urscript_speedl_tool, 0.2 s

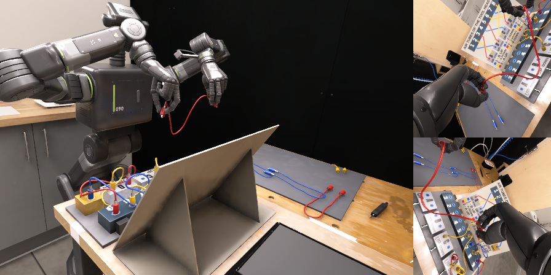R -114 162 725, -2 98 -17, 99 0 -12, 7, tips 15 35 124, 24 57 125, 6 58 124, -10 43 56, -22 42 51. L 36 161 922, 16 98 6, -39 0 92, 6, tips 15 -35 124, 24 -56 124, 6 -57 126, -10 -43 56, -22 -42 51. Base. Camera 1292, 3 32 95, 100 -8 0

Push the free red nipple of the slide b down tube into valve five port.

speedl(in_tool([-0.006, -0.002, 0.003, 0.00, 0.00, 0.00]), a=5) # right
rq_move(255) # right
set_thumb([0.000, 0.000, 0.000]) # right
set_index([0.000, 0.000, 0.000]) # right
set_middle([0.000, 0.000, 0.000]) # right
set_ring([0.000, 0.000, 0.000]) # right
set_little([0.000, 0.000, 0.000]) # right
speedl(in_tool([0.005, -0.005, -0.001, 0.00, 0.00, 0.00]), a=5) # left
rq_move(255) # left
set_thumb([0.000, 0.000, 0.000]) # left
set_index([0.000, 0.000, 0.000]) # left
set_middle([0.000, 0.000, 0.000]) # left
set_ring([0.000, 0.000, 0.000]) # left
set_little([0.000, 0.000, 0.000]) # left
set_base([-0.039, -0.204, -0.17])
